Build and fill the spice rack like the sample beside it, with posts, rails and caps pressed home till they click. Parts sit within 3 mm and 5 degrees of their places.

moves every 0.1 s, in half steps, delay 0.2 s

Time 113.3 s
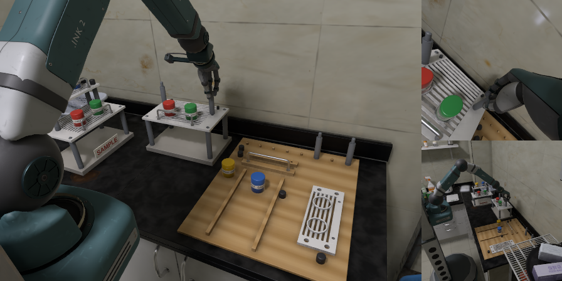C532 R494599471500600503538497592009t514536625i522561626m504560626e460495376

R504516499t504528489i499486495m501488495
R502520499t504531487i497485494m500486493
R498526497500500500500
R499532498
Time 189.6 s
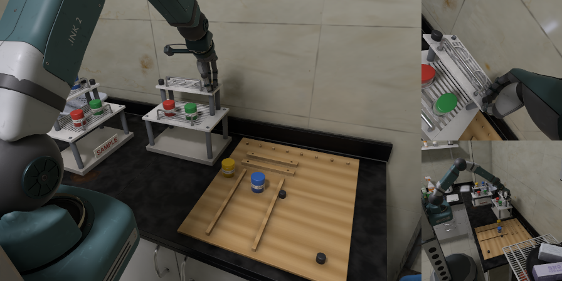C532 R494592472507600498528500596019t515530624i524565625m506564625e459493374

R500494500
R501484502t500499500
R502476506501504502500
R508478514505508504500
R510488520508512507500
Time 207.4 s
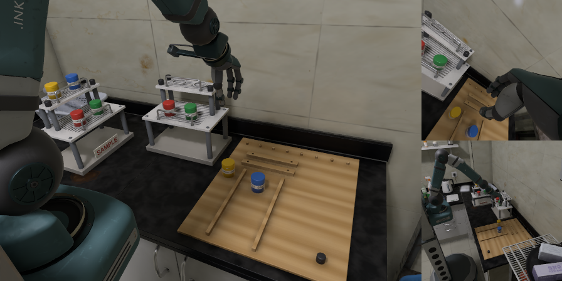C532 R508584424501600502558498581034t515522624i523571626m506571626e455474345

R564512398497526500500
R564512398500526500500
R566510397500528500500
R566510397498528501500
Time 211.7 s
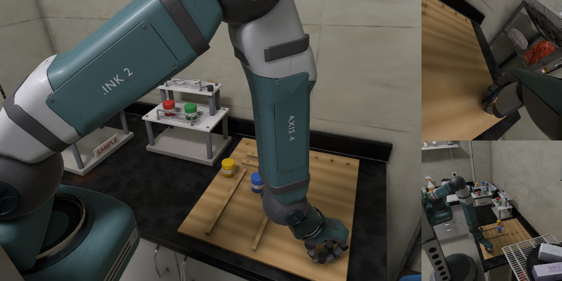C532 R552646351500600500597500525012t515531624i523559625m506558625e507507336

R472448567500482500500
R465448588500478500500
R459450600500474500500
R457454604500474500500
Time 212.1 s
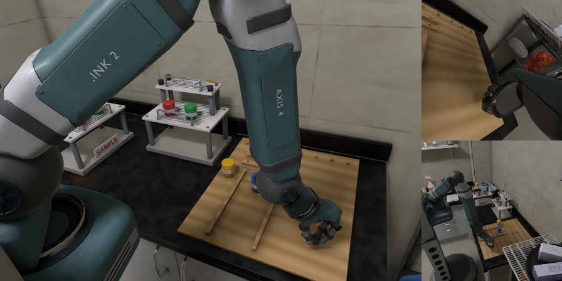C532 R549639357500600500595500530012t515531624i523559625m506558625e500500339

R457456604501474502500
R458456605501474502500
R456456606501474502500
R456456606501476502500
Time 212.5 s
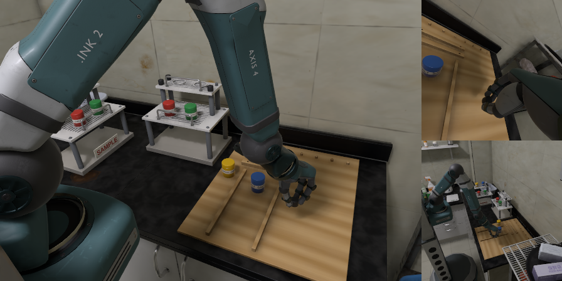C532 R542628377501600500589499546012t515531624i523559625m506558625e489492347

R456456606501476502500
R456456606500476500500
R455454605500476500500
R455454605500478500500
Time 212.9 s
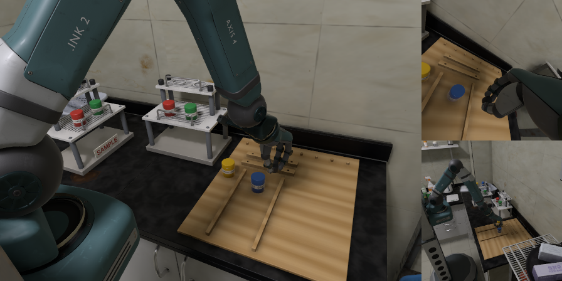C532 R532618401500600500577500563012t515531624i523559625m506558625e480488353

R455456605501480502500
R455456605501480502500
R455456605500480500500
R457456604502480499500
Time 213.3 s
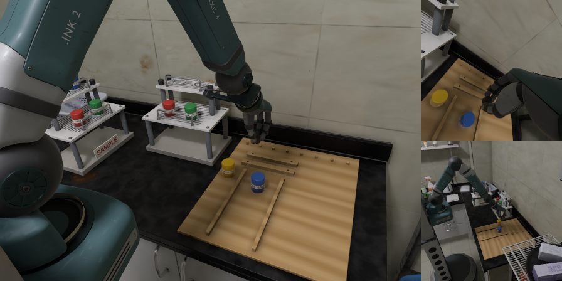C532 R524609422500600499566500575012t515531624i523559625m506558625e472486358

R456456602502482499500
R456456602501484502500
R456456602501484502500
R455456605500484500500
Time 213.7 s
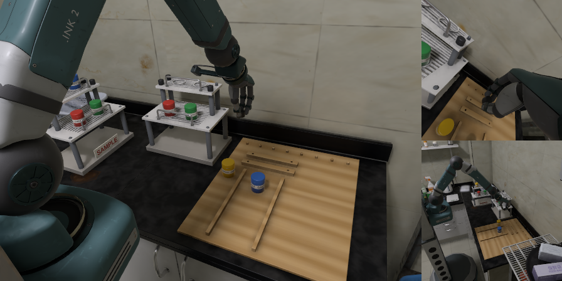C532 R515599443500600500555500584012t515531624i523559625m506558625e467487363

R457454604502484499500
R457456601502486499500
R461462588501488502500
R467468574501490502500
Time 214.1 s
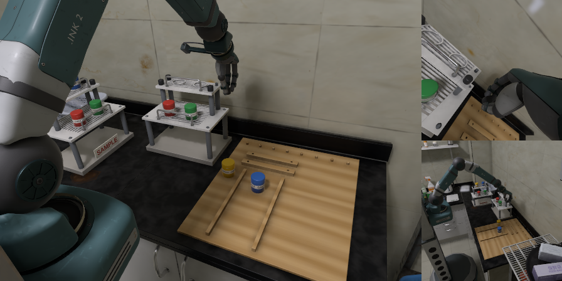C532 R507590464500600499545501589012t515531624i523559625m506558625e463491370

R476476555
R484484536502496499500
R491492519
hold
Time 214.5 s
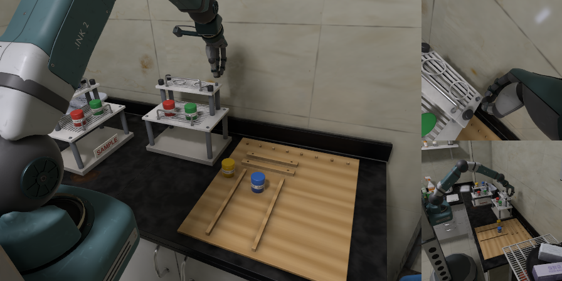C532 R500583480500600499539501592012t515531624i523559625m506558625e461496377

hold
R500500500500500500500
hold
R500500500i499493498
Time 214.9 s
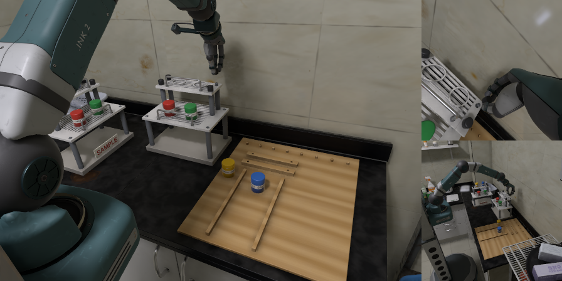C532 R499582482500600500538500593012t515531624i523559625m506558625e461497378

hold
hold
R500512500
R500524500
R502528499
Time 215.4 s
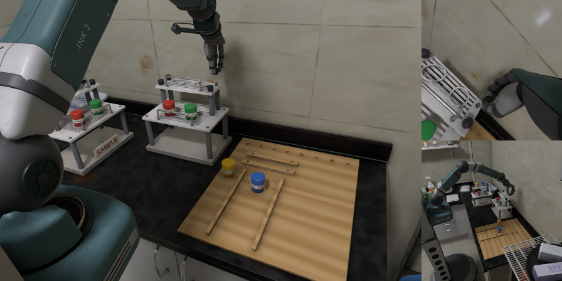C532 R499582482500600500537500593012t516532624i524559625m506558625e461497378

R502524499502500499500
R499522498
R499520498
R500520500
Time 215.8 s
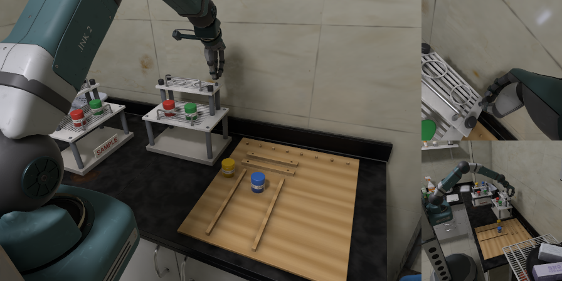C532 R500587482500600500537500593012t516532624i524559625m506558625e462499379

R500518500
R500512500
hold
hold
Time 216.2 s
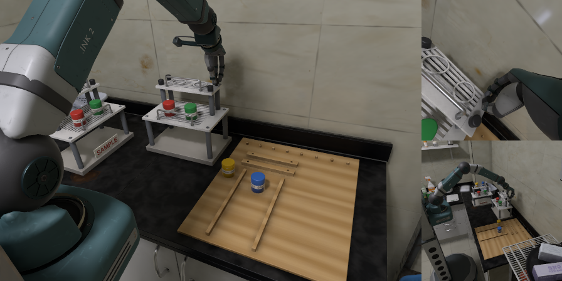C532 R499591482500600500537499593012t516532624i524559625m506558625e462500380

hold
Rt501508498i499496499m500497499
R500502500t500499500i500499500m500499500
Rt500498500i500502500m500502500
Rt500496500i500504500m500504500
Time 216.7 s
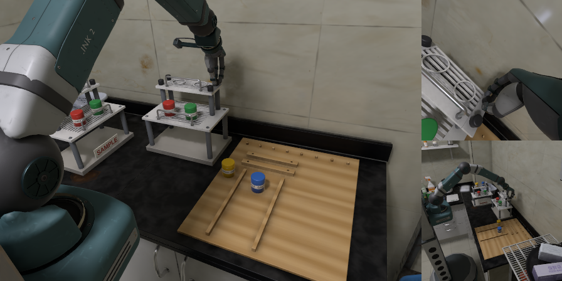C532 R500592482500600500537499593012t516532624i524559625m506558625e462500380

Rt500496500i500505500m500505500
Rt500498500i500503500m500503500
Ri500503500m500504500
hold
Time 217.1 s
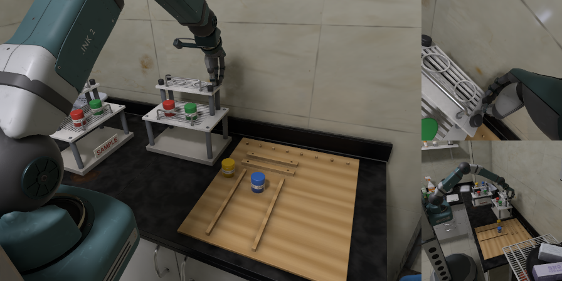C532 R499592482500600500537500593020t516528624i524563626m506562625e462501381

R500492500
R500482500
R502476506
R505480514502500499500
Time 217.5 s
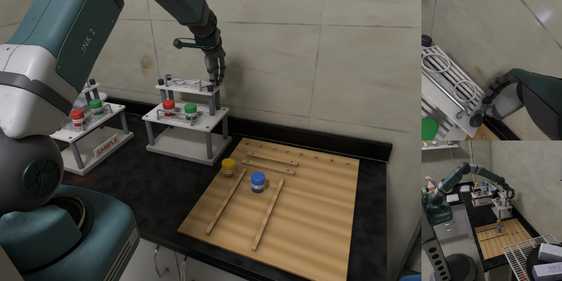C532 R499592482500600500537500593024t515527624i524566626m506566625e462500380

R507488517504500499500
R509496518506500498500
R506504515
R503512508503500500500
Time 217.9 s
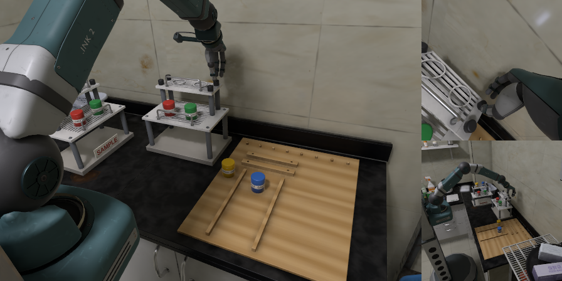C532 R500588484501600501537499593024t515527624i524566626m506566625e462500380

R501518502
R500528497t500501500
R500532500500500500500
R500532500
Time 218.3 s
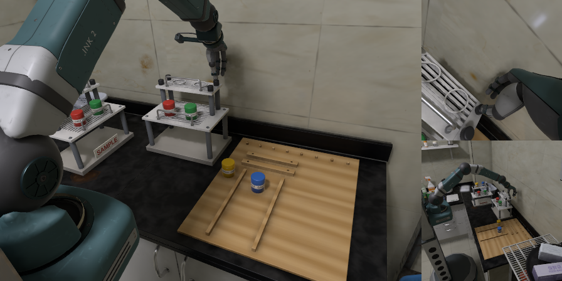C532 R501588486502600504538496592025t515526624i524566626m506566625e463502382

R501532502t500500501
hold
Rt501499502
R501526502t501485502i500513500m500513500
R502518503t501474501i500520500m500520500
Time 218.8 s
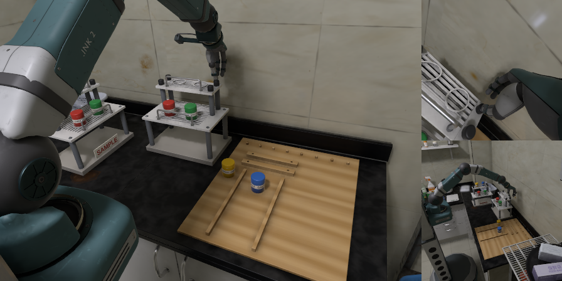C532 R501589486501600504538496592023t514528624i524566626m506566625e463502382

R502508503t502470500
R500500497t502470498
R500480497t501484498
R502464499t499503500
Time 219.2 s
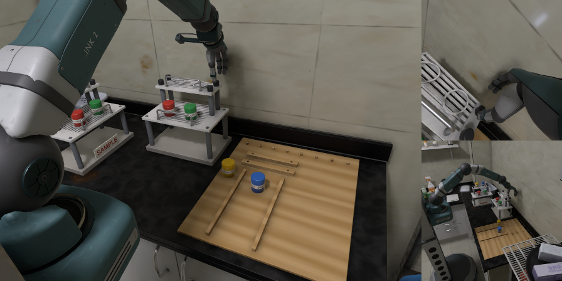C532 R501590487501600503538497592064t516506625i524585626m506585626e463503382

R503468483499500498500t499509501
R503486453498498497500t499509501
R504506425496498495500
R507528408495498494500t500502500
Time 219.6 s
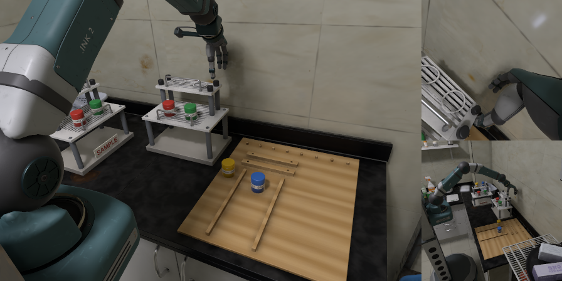C532 R501584484502600503538496593067t515504624i524586626m506586625e462500380

R506544404495498494500
R506552404494498495500
R508552402494498495500
R508552402494498495500
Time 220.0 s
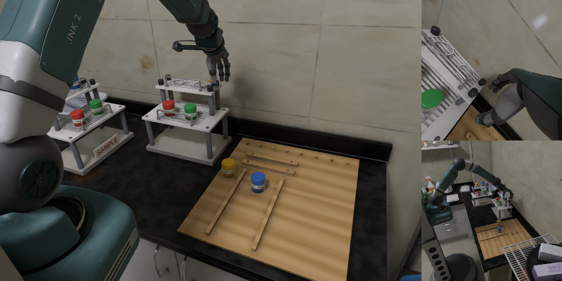C532 R502590466506600501536497593064t515507625i524586626m506586625e461491371

R507556405494500495500
R507564411494500495500
R507574421495500496500
R506586434495500496500
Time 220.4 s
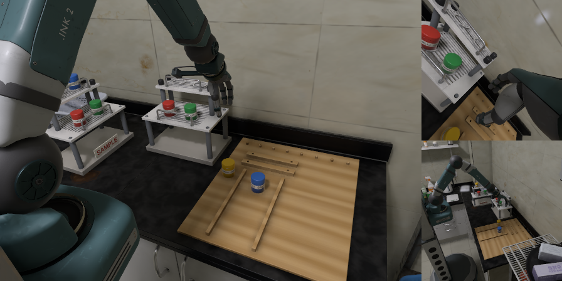C532 R504602446510599497535499594064t515507625i524586626m506586625e462486365

R505592449
R504592468497500500500
R503580483
R502564493500500500500
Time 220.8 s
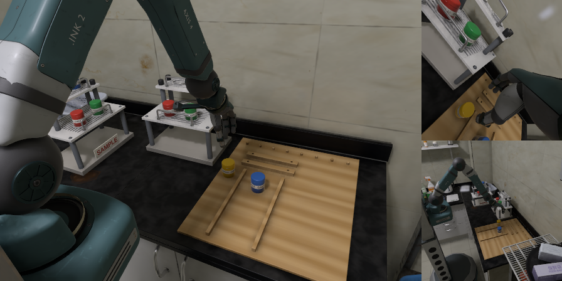C532 R505619433513599494535501594064t515507625i524586626m506586625e466490367

R500540497
R502516499500500500500
hold
R500500500
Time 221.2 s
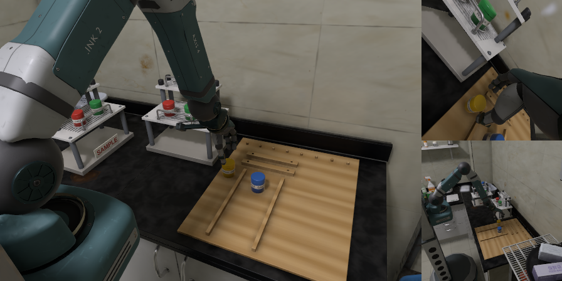C532 R505630432513599494536501593064t515507625i524586626m506586625e471498374

hold
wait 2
R501514502t500504500i500496500m500495500
R502528503
R502536503t500504500i500496500m500495500
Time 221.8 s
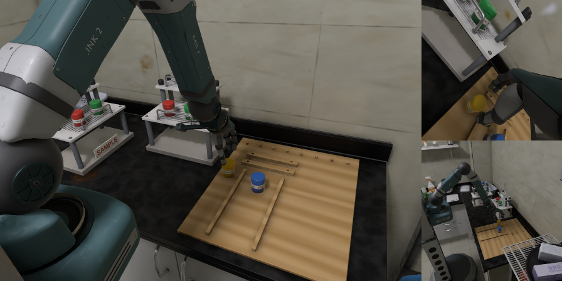C532 R505631432513599494536501593064t515507625i524586626m506586625e471498374

R501534502t500504500i500495500m500495500
R500528500t500504500m500495500
R500522500t500504500i500495500m500495500
Rt500504500i500495500m500495500
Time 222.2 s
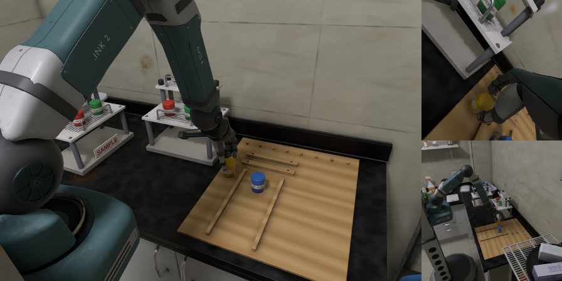C532 R505638432513599494536501593052t515513625i524580626m506579625e473503377

Rt500504500i500494500m500495500
Rt500504500i500494500m500495500
Rt500504500i500494500m500495500
Rt500505500i500494500m500495500
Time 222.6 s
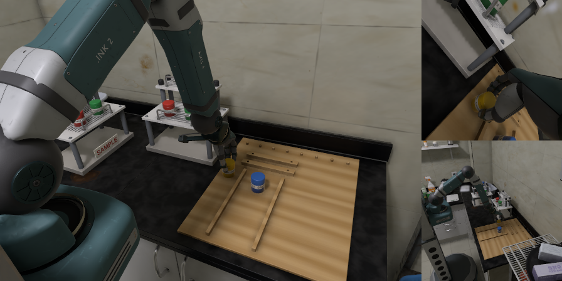C532 R505640432513599494536501593041t515517625i524573626m506572625e474506379

Rt499500500i500493500m500499500
Rt500506499i500497499m500498499
Rt501513498i499496498m500495498
Rt502519496i499494497m500493497
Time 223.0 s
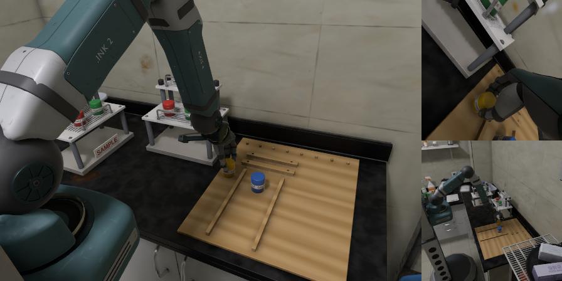C532 R505640432513599494536501593036t515518625i524568626m506569626e474506378

R500490500t502517496i499493498
R500476500t502517496i499491498m500492497
R500456500t501516497
R500436500
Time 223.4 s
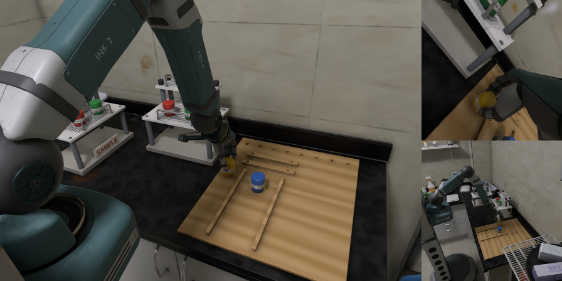C532 R505639432513599494536501593033t515521624i524569625m507569625e474505378

R500414500
R499400498
R500392500
R500392500
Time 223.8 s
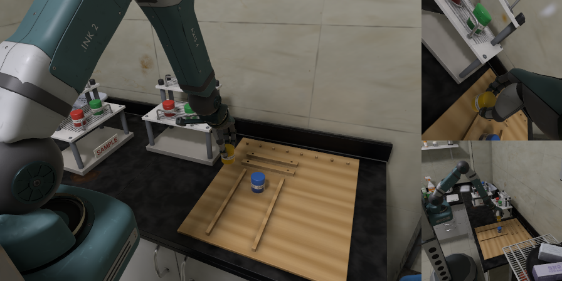C532 R505624432513599494536501593033t515520624i524568625m507569625e470496372

R500390500
R498390501
R494394509500498500500
R488398521500494500500
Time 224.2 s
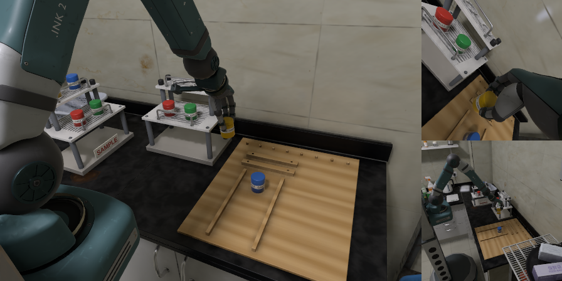C532 R505604432513599494536501593033t515520624i524568625m507568625e462483360

R477408539500490500500
R465422558498488501500
R456442575498486501500
R448462585500484500500
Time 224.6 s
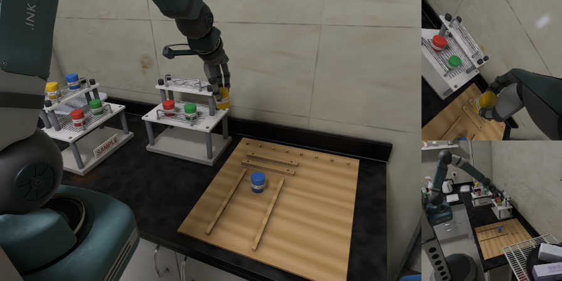C532 R502581438514599495531501595033t515520624i524568625m507568625e455476350

R442474590500482500500
R440480591500482500500
R440482591502484499500t502517496m499492498
R440482591503484500500
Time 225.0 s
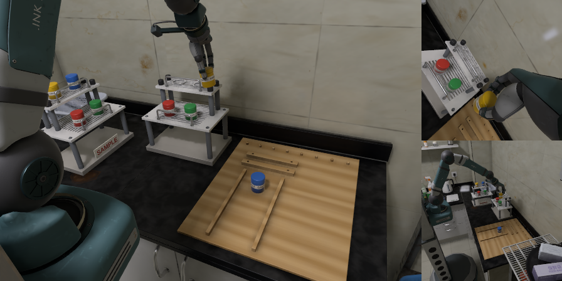C532 R491573455514599495519502598033t515520624i524568625m507568625e453478355

R440480591501486502500
R440482591500486500500
R441488593502486499500
R442498590503488500500
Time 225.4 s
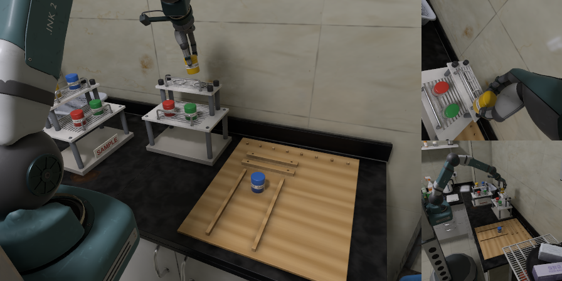C532 R480569474514599497509502600032t516521624i524568625m506568625e451484366

R451514575501490502500
R461528558500492500500
R478534534
R488530514
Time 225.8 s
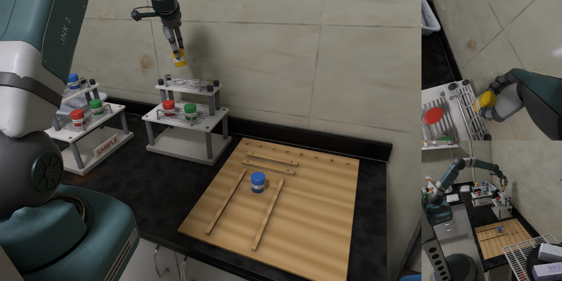C532 R469570491514599498500502600032t516521624i524568625m506568625e449493378

R497516502
R498504501503500500500
R500500500
hold
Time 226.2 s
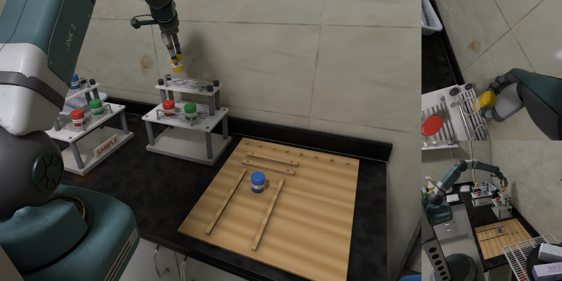C532 R467575494514599499499502600032t516521624i524568625m506568625e448498382

hold
hold
R498516501498500501500
R497532502498502501500
R497538502500502503500
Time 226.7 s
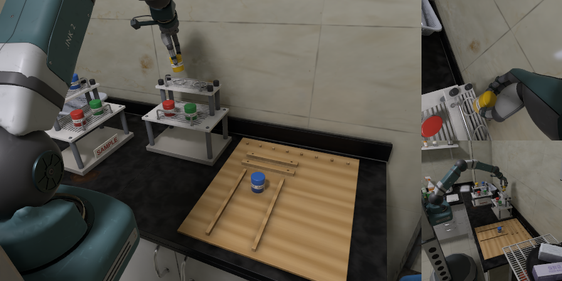C532 R467575494514599499499501600032t516521624i524568625m506568625e448498382

R498534501
R500526500
R500522500500500500500
R500522500
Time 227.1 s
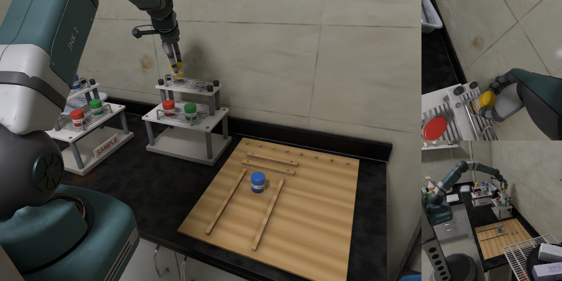C532 R466583495513599499500501600032t516521624i524568625m506568625e448500384

R500522500
hold
R500510500
hold
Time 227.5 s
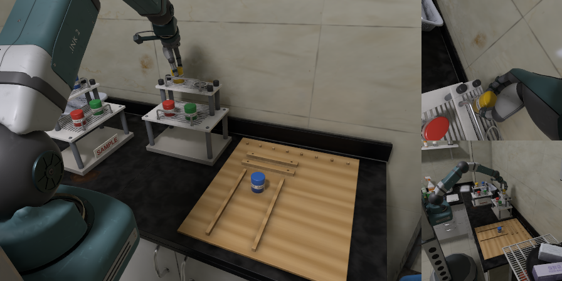C532 R466586495513599499500501600032t516520624i524568625m506568625e449502385

hold
R500502500
R500494500t501517497m501493498
R500484500
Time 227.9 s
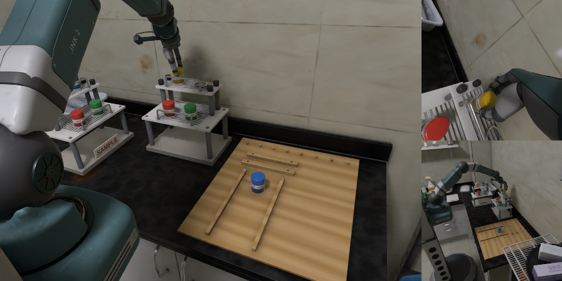C532 R466586495513599499500501600032t516520624i524568625m506568625e449502386

R500474500
R502470499
R502472499
R500478500
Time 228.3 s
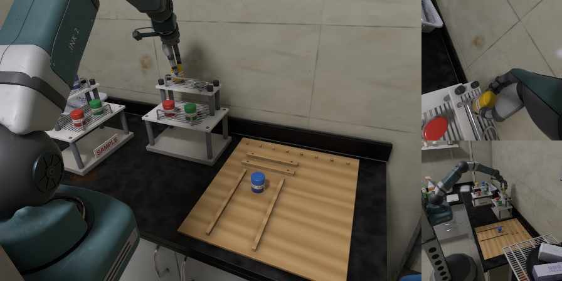C532 R466583495513599499500501600033t516520624i525568625m507568625e448501385

R500484500
R500490500
hold
hold
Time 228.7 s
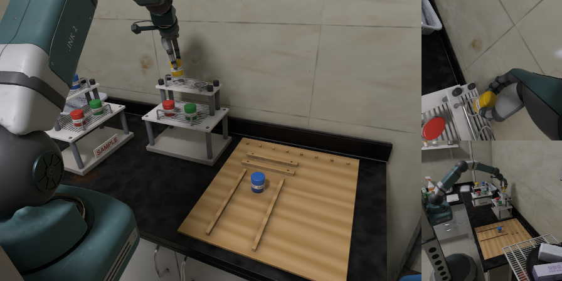C532 R466579495513599499500501600033t516520624i525568625m507568625e448500384

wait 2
R503512500501506504500
R508524501503512508500
R508526501503512508500
R506520501504508505500
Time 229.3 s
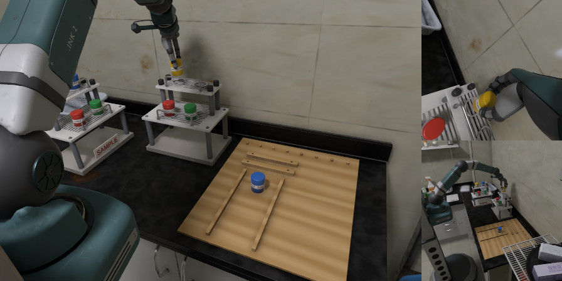C532 R466579495512599499502501600033t516520624i525568625m507568625e448500384

R503518500
R502520499
R502522499
R500522500
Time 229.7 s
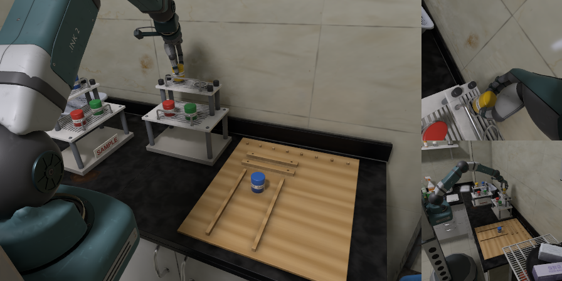C532 R467584495508600500508499600033t516520624i525568625m507568625e449501385

R500522500
hold
hold
hold
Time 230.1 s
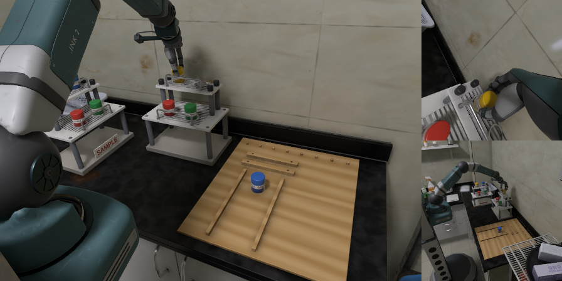C532 R467586495508600501508499600033t516519625i524567625m507567625e449502385

R501508502
R501500502
R502490503
R502480503
R500472500
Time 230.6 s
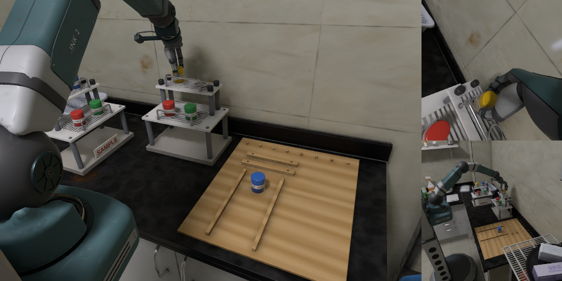C532 R467586495508600501508499600033t516519625i524567625m507567625e449502385

R500470497
R500476500
R501484502
R500492500
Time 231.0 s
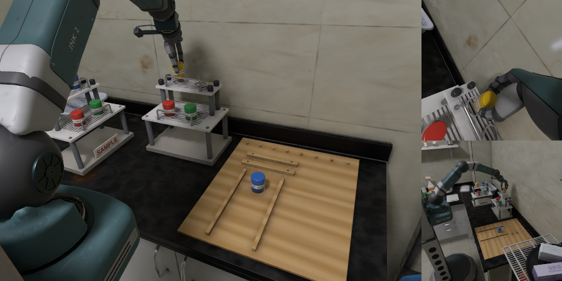C532 R468581495508600500508499600033t516520625i524568625m507568625e449500384

hold
hold
hold
hold
